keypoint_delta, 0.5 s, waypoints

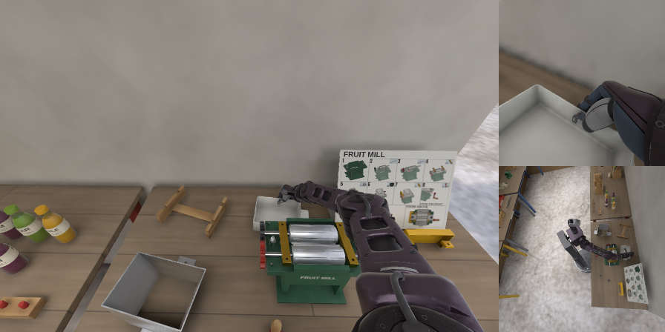R 124 654 584, -42 91 1, 2 0 100, 0, tips 14 33 103, 18 42 105, 3 41 105, -10 41 100, -23 39 92. Base. Head -29 38. Camera 691, 0 62 78, 100 0 0

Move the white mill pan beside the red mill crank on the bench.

R500444501500501500500501500t508543464i496470480m501486491r501497499l501498499
